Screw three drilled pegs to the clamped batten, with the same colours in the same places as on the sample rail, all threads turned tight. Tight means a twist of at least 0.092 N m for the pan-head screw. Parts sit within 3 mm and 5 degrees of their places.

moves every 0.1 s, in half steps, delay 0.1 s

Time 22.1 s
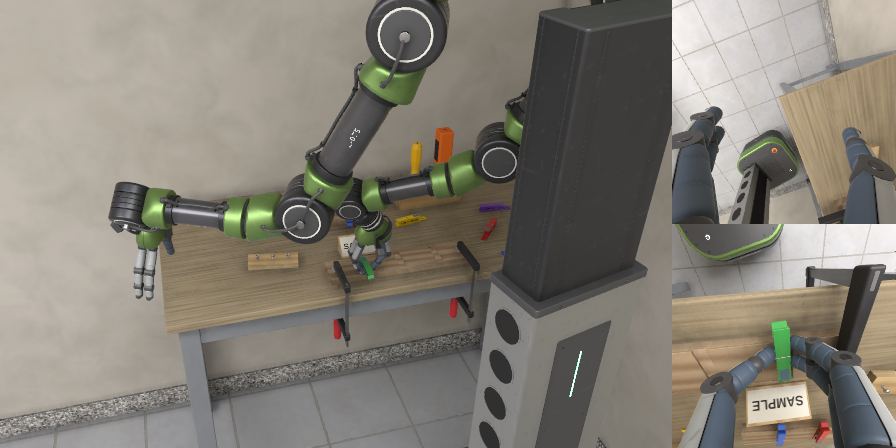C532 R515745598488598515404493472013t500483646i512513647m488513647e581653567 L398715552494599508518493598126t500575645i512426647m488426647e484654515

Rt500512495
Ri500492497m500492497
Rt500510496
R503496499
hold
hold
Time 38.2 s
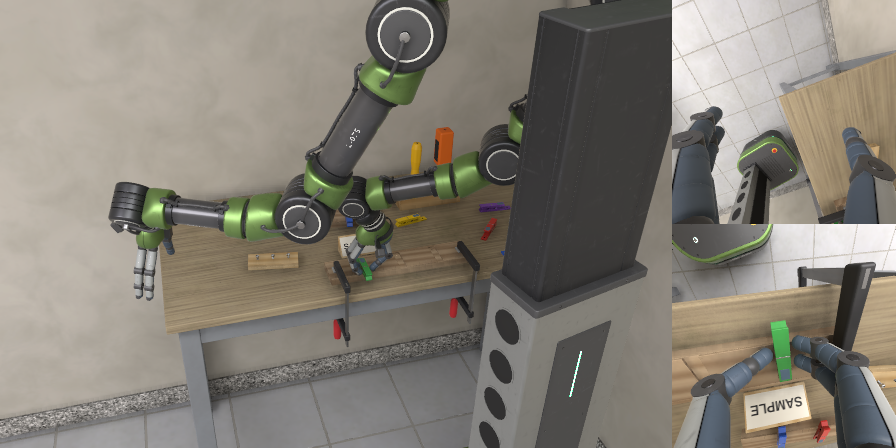C532 R514746598483598513404487475022t500479644i512517646m488518646e584654567 L398715552494599508518493598126t500575645i512426647m488426647e484654515

R504480500t500491502i500506500m500506500
R506460501t500490502
R518444509500504507500t500495501i500506500
R534444517501508513500t500502500
R559450530504512519500t500505499
R581456541506514525500
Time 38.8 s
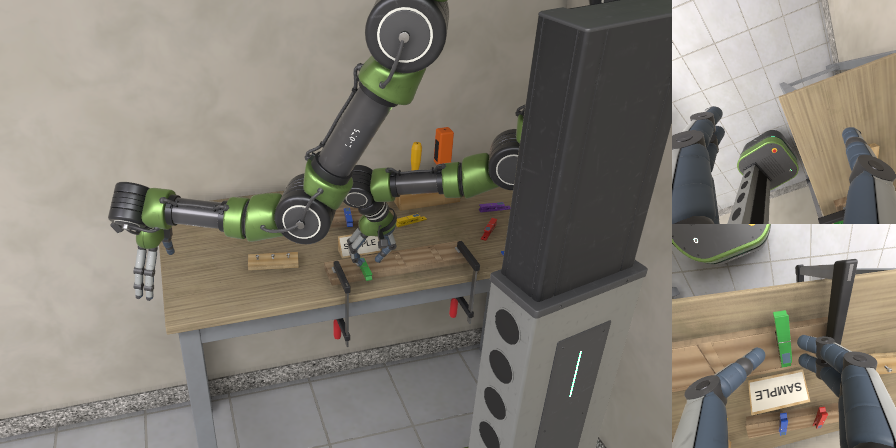C532 R516739599480597514404484476035t500471646i512523646m488523646e591657566 L398715552494599508518493598126t500575645i512426647m488426647e484654515

R601462554506518528500t500502500
R614468560509522527500
R621476564510526525500
R621482567512528522500
R621486567511530516500
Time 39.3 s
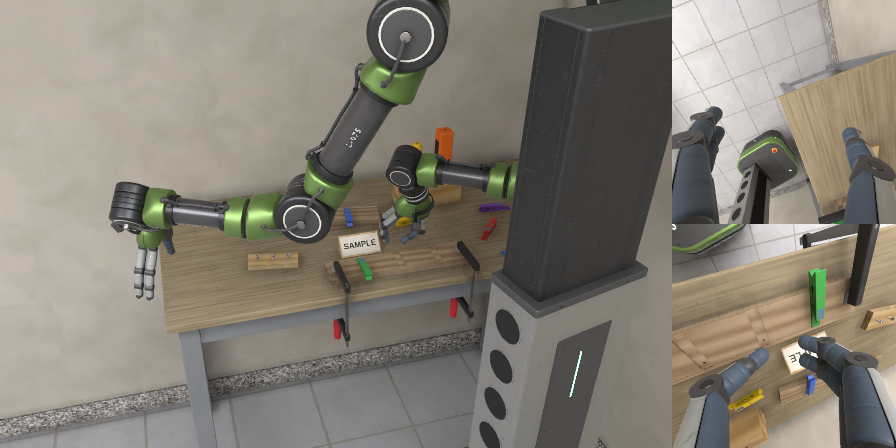C532 R535731610465591522406467488032t500475645i512524646m488524646e617663561 L399715552494599508518493598126t500575645i512426647m488426647e484653515

R621490567510532511500
R621494567508534503500
R620496568505536496500
R619498570499536490500
R619502570493534484500
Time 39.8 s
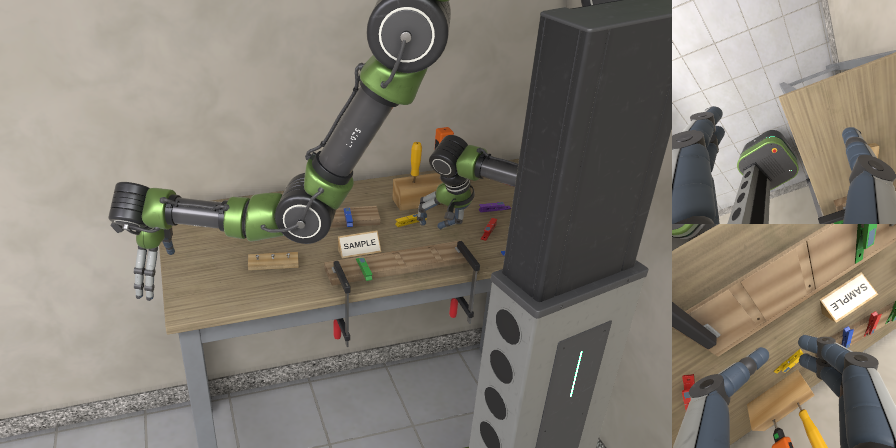C532 R560729625466587535408461507032t500475646i512524646m488524646e630663553 L399715552494599508518493598126t500575645i512426647m488426647e484653515

R619504570488534478500
R618508572484532473500
R617512573476530471500
R612516573470528469500
R599520564470526472500
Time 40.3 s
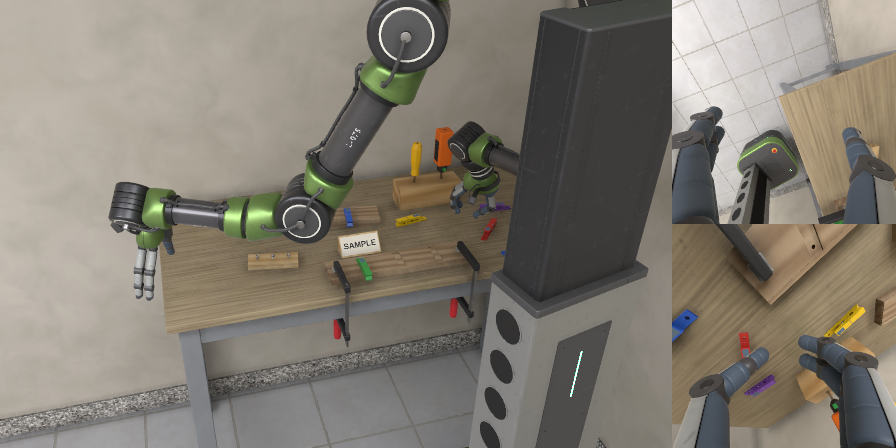C532 R585730640487594533408476532032t500475646i512524646m488524646e624663556 L398715552494599508518493598126t500575645i512426647m488426647e484653515

R580522553473522476500
R553516533482514484500
hold
hold
hold
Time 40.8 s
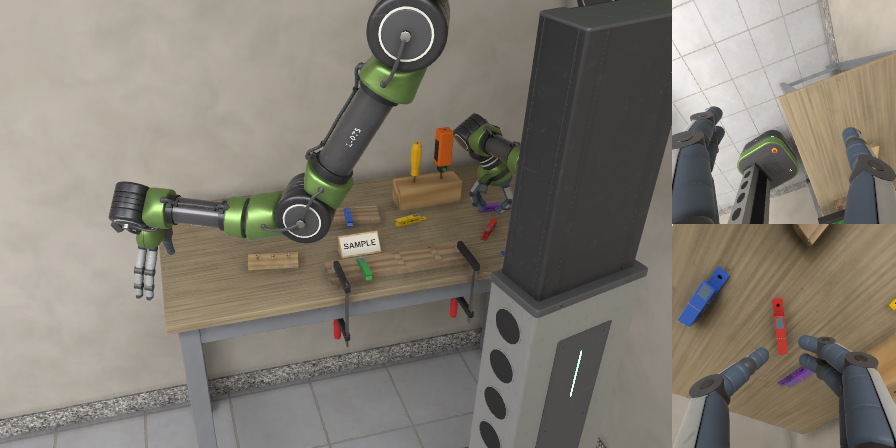C532 R601734650505598517412497547032t500475646i512524646m488524646e618662571 L399715553494599508518493598126t500575645i512426647m488426647e484653515

hold
hold
hold
hold
hold
